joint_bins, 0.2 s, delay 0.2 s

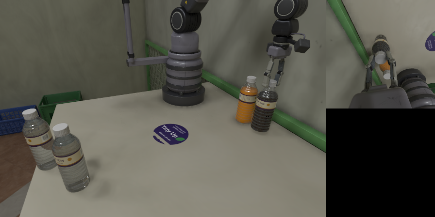R joints -21 34 118 0 27 21, 358 137 936, 0 0 -100, 0 -100 0, 29. Camera 796 -336 1142, -85 25 -47, 29 96 -2

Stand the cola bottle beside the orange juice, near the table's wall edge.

128 129 128 128 127 128 0
